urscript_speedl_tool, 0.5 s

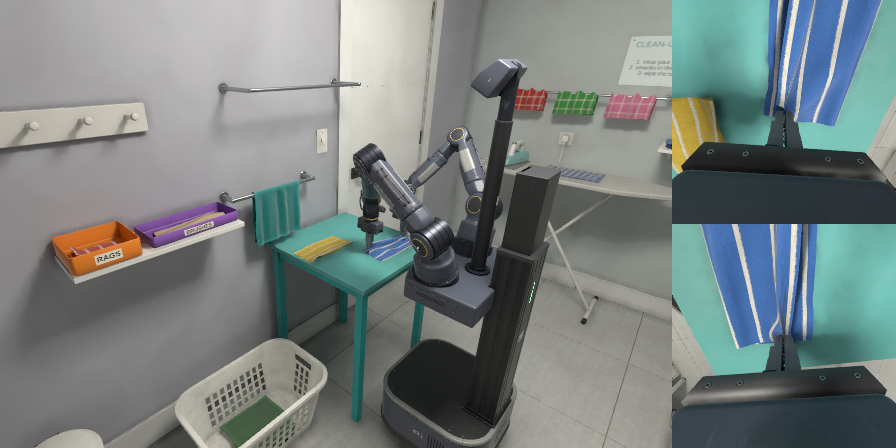R 330 764 1640, 0 100 -1, -70 1 72, 2. L 155 755 1498, 0 100 0, 69 0 -72, 2. Base. Camera 796, 0 40 92, 100 -1 0

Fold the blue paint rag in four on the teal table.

speedl(in_tool([-0.002, -0.001, 0.000, 0.00, 0.00, 0.00]), a=5) # right
rq_move(249) # right
speedl(in_tool([0.003, -0.016, 0.020, 0.00, 0.00, 0.00]), a=5) # left
rq_move(249) # left
set_base([0.000, 0.000, 0.000])
